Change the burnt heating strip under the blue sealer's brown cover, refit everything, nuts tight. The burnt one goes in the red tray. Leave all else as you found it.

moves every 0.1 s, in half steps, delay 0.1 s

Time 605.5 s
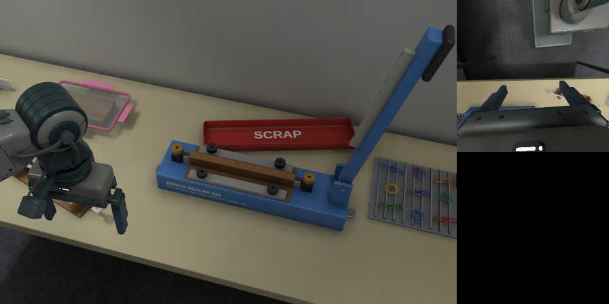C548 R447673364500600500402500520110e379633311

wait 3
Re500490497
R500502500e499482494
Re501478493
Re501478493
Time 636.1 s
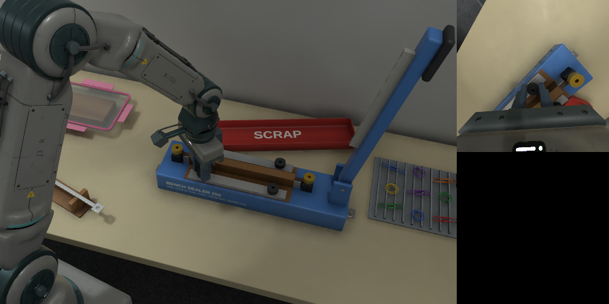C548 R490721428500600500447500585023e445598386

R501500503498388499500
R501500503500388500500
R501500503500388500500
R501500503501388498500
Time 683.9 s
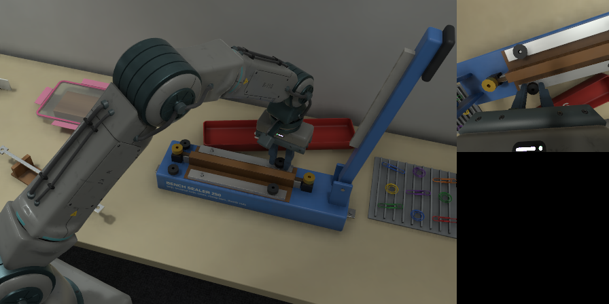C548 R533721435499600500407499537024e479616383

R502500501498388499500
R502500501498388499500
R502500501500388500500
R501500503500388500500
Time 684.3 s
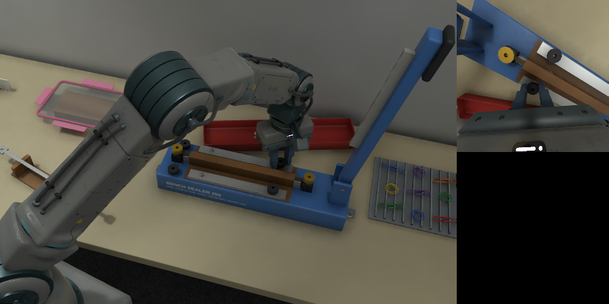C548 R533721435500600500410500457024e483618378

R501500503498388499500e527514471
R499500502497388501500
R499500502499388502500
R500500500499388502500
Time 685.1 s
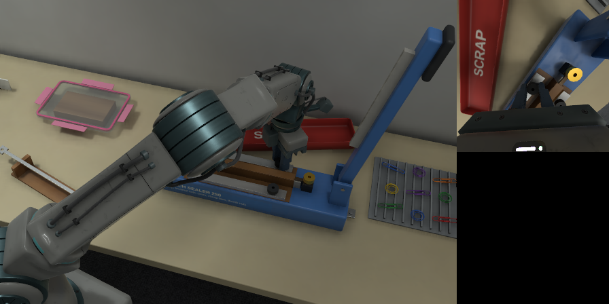C548 R533721436500600500551500414024e493624367

R500500500498458499500
hold
hold
R500500500500500500510
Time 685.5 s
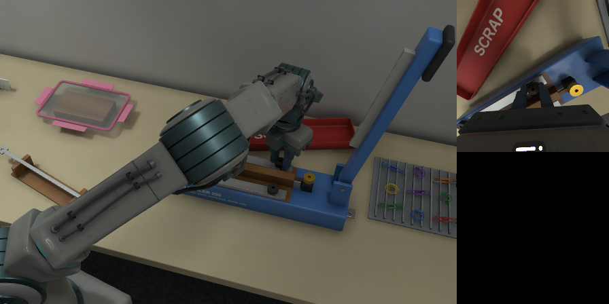C548 R533721436500600500573500432024e495626365

R500500500500500500506
hold
hold
R500500500498508499500
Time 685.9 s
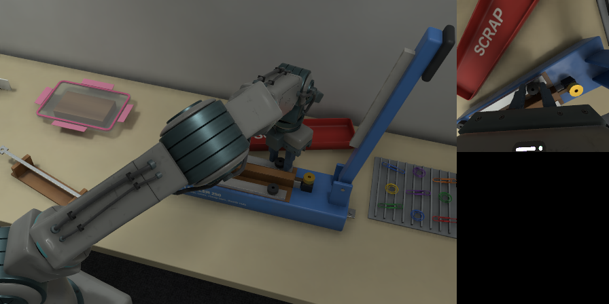C548 R533721436500600500573501432030e495626364

R500500500500546500500
R499500502501586498500
R498498499501608498500
R497500501503612499500
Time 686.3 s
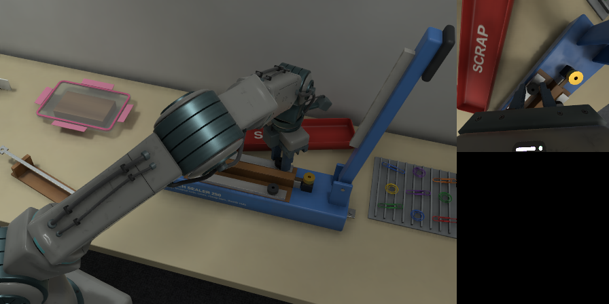C548 R533721436500600500539500408030e493624367

R500500500502612501500
R500500500500612500500
R500498500500612500500e481488522
R500498500501612498500
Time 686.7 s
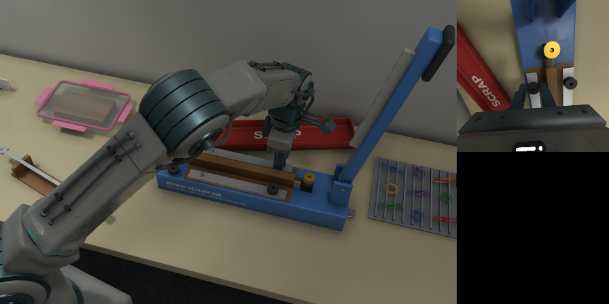C548 R533721436500600500459500409030e488620372

R501500498501612498500
R500500500502612501500
R500500500502612501500
R500498500501612498500
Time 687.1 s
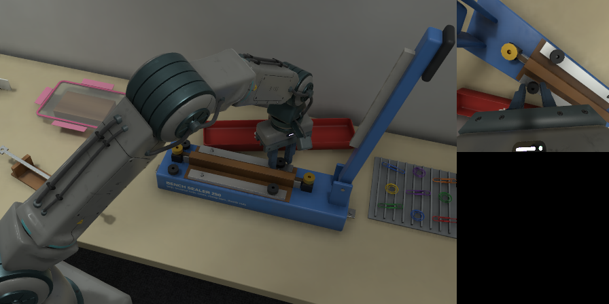C548 R533721436500600500405500469030e484618377

R499498502501612498500
R500500500502612501500
R501500498502612501500
R500500500500612500500
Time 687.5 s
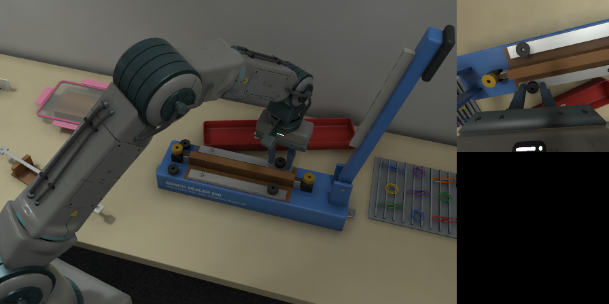C548 R533721436500600500413500548030e479616383

R499500502500612500500
R500500500502612501500
R501500498503612499500
R500498500501612498500
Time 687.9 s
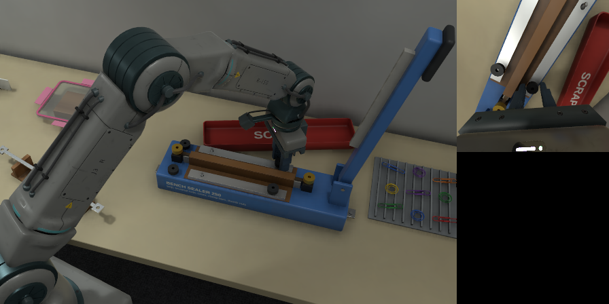C548 R533721436500600500476500597030e474616389

R499500502500612500500e483502523
R500500500502612501500
R501500498502612501500
R498500499500612500500
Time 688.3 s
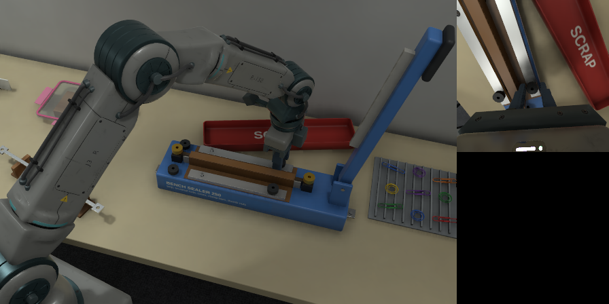C548 R534721436500600500555500583030e470616394

R499500502500612500500
R500500500500612500500
R500500500500612500500
R500500500501612498500
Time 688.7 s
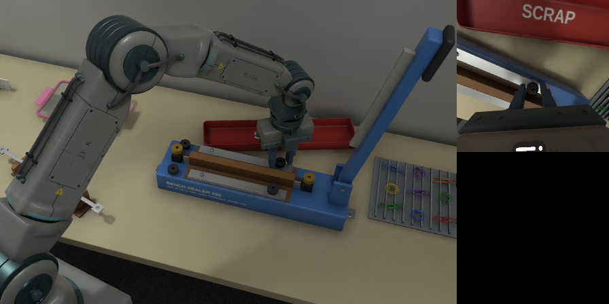C548 R533721436500600500599500516030e466618400

R500500500503612499500
R498500499502612501500
R500500500500612500500
R500500500500604500500
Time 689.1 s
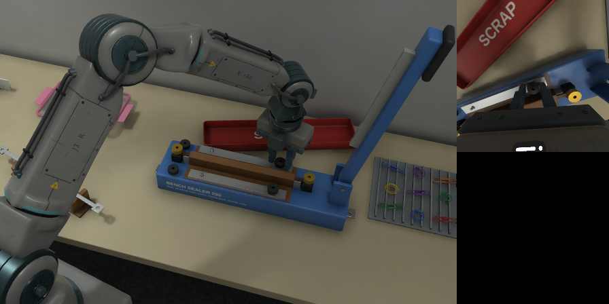C548 R533721436500600500579500438030e461620406

R500500500500566500500
hold
hold
hold
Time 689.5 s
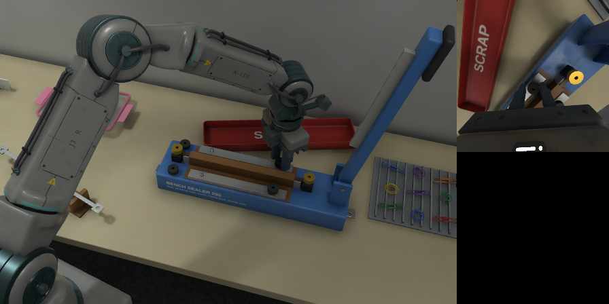C548 R533721436500600500549500413030e459622410

R500500500500500500470
hold
hold
hold
R499500502500474500500
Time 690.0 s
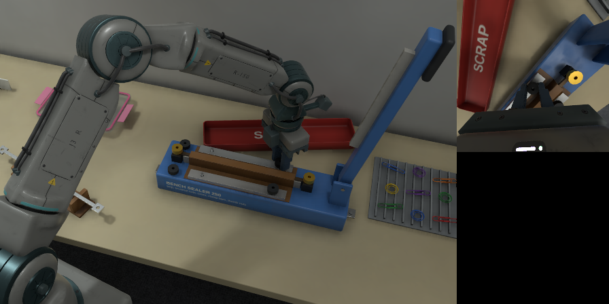C548 R534721436500600500548500413024e459622410

R499500502500430500500
R499500502500400500500
R500500500500388500500
R500500500498388499500
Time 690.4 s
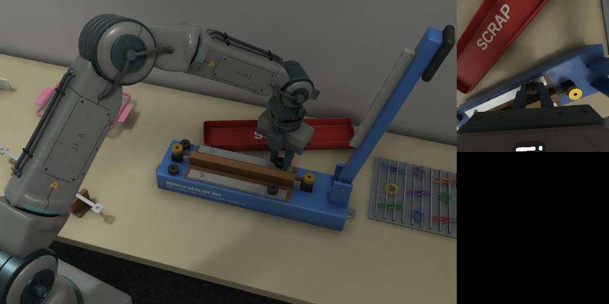C548 R533721436500600500586500449024e461620407

R500500500498388499500
R500500500498388499500
R500500500500388500500
R500500500500388500500e524490467
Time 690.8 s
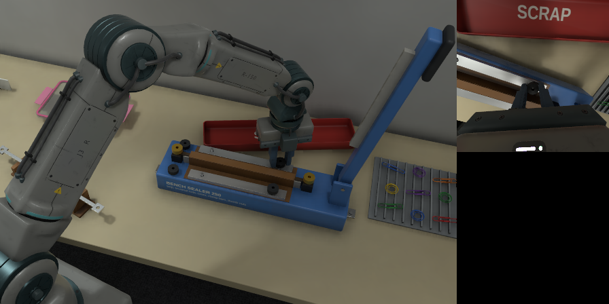C548 R533721436500600500596500529024e465618401

R500500500498388499500
R502500501498388499500
R502500501497388501500
R502500501499388502500
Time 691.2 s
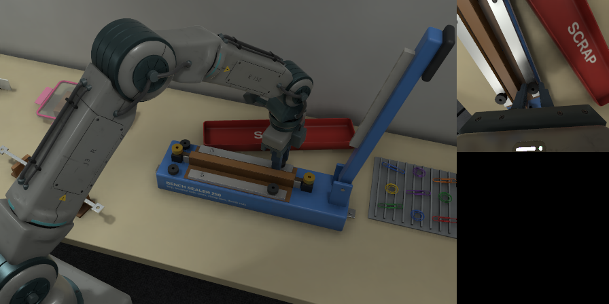C548 R533721436500600500544500590024e469616395

R502500501499388502500
R502500501498388499500
R502500501498388499500
R501500503498388499500
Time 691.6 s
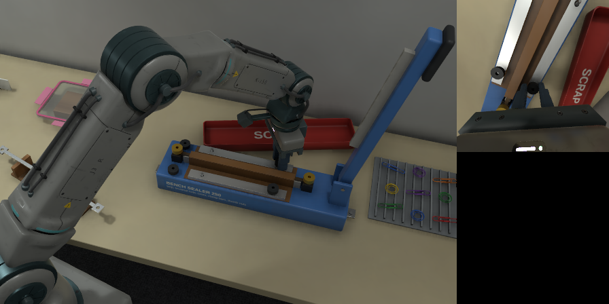C548 R533721436500600500464500593023e474615389

R501500503498388499500
R501500503498388499500
R501500503498388499500e527508471
R501500503498386499500
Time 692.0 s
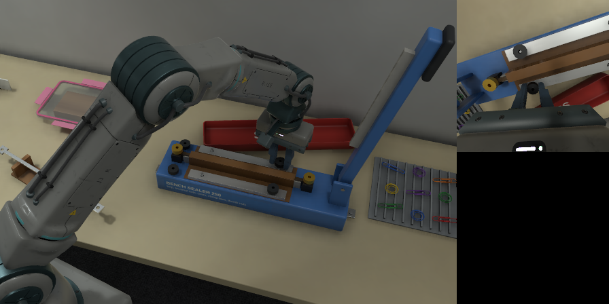C548 R533721435500600500407500537023e478616383

R501500503498386499500
R501500503498388499500
R501500503498388499500
R501500503500388500500
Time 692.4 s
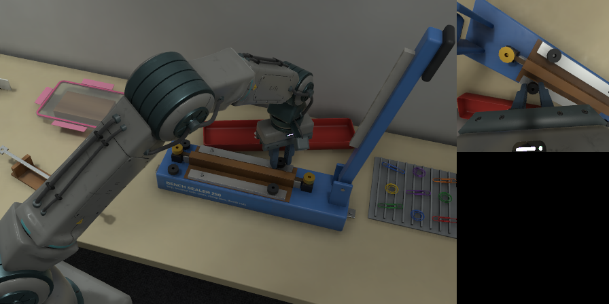C548 R533720435500600500410500456023e483617377

R499500502500388500500
R499500502499388502500
R499500502497388501500
R499502502497388501500
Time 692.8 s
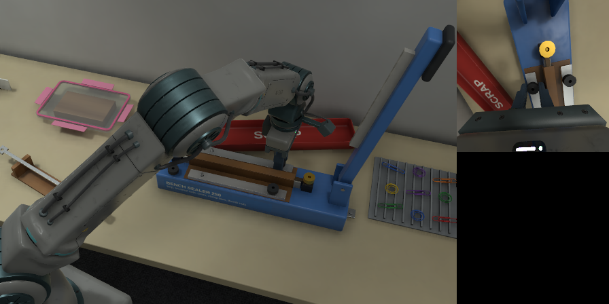C548 R533720436500600500461500408023e488620372

R499502502499388502500
R499502502499388502500e529522471
R499502502499388502500
R499498502500412500500
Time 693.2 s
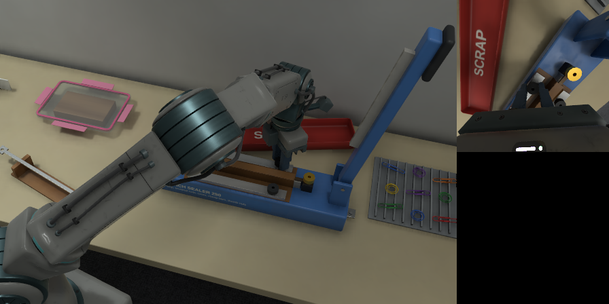C548 R533720436500600500551500414023e493624367

R497490501500456500500
R498486499
R500492500
hold
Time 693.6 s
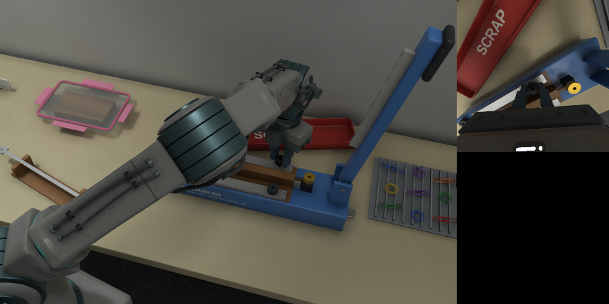C548 R533718436500600500574500433023e495625364

hold
hold
R501492498500512500500
R505484498500528500500
R510484498500558500500
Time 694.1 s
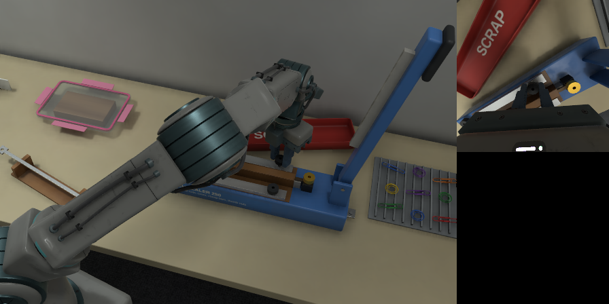C548 R533718436500600500571500430023e494624364

R514492498500584500500
R517496497501600498500
R518496495501606498500
R518498495503608499500
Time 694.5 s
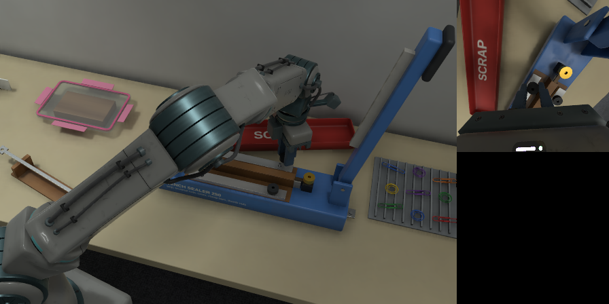C548 R536716435500600500533500406023e491622368

R520500496503608499500
R520500496500608500500
R518500495500608500500
R518500495501608498500e492500518
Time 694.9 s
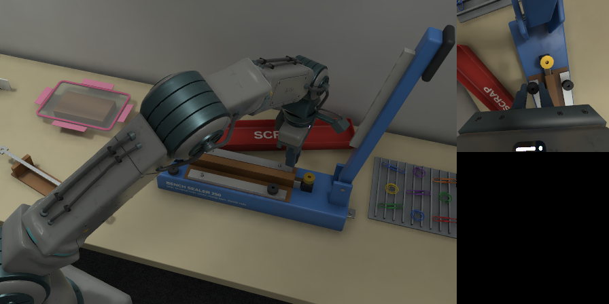C548 R540716434500600500447500415023e488620372

R520500496501602498500
R529504494502578501500
R536512493502552501500
R528530491500526500500
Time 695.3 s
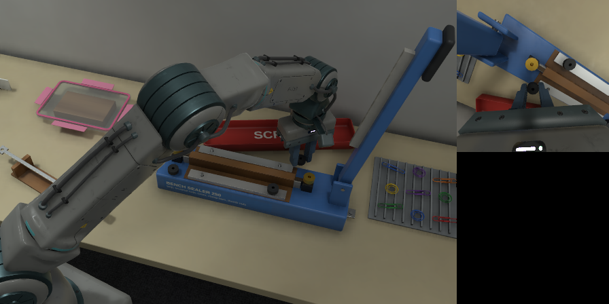C548 R545716433500600500405500470023e487621376

R513540495
R504536500
R502522501
hold
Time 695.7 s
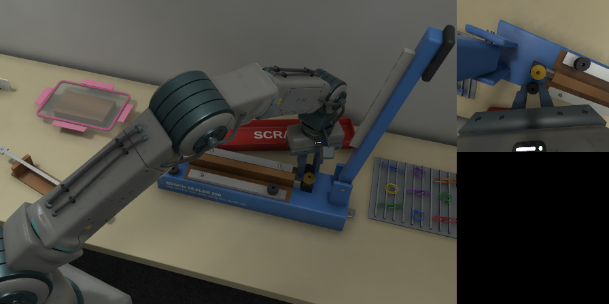C548 R549723432500600500402500481023e490626378

hold
R498502499500502500510
R498502499500502500507
R500498500
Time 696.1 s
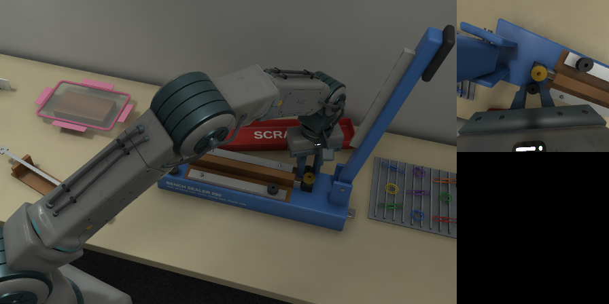C548 R549724432500600500402500482033e491626378

R500480500
R500460500
R498440499500506500500
R496434498500520500500
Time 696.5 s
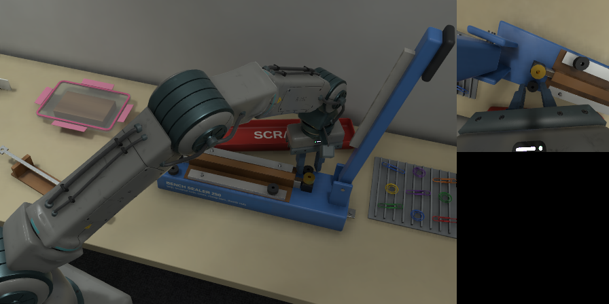C548 R549721432500600500402500482030e490624377

R490452493500552500500
R487476490502582501500
R484492488502600501500
R482498487500608500500
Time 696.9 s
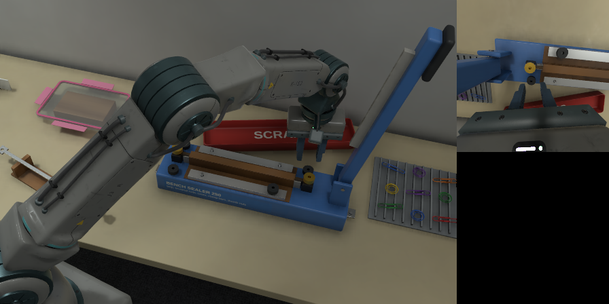C548 R547710431500600500401500517030e484619377

R482500487500612500500
R482500487503614499500
R482498487503614499500
R482498487500612500500
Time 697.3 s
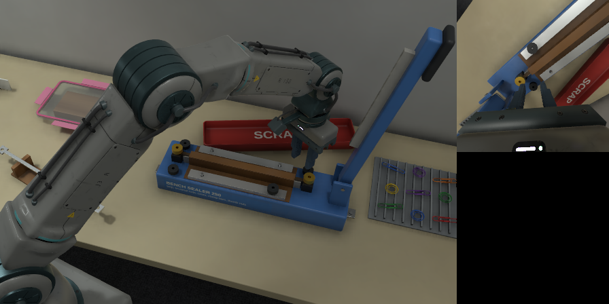C548 R544710428500600500445500583030e478614381

R484500488500612500500
R484502488502612501500
R482500487502612501500e475488511
R480498486500612500500e475488511
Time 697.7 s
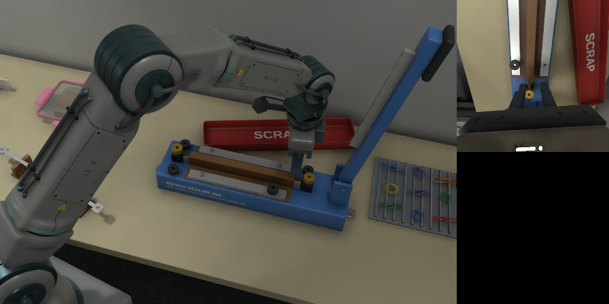C548 R540710426500600500524500597030e472611385

R482500487500612500500
R482500487500612500500
R482500487502612501500
R482500487503612499500
